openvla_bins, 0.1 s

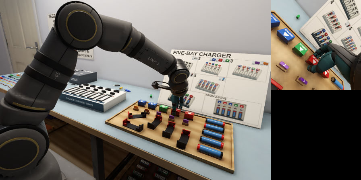R 174 87 633, -3 95 32, 52 -26 81, 37, tips 13 15 105, 18 64 105, 4 65 105. Base. Camera 1130, 3 -95 -32

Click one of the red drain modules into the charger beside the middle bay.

128 128 128 128 128 128 65 128 132 128 128 124 128 128 124 128 128 128 128
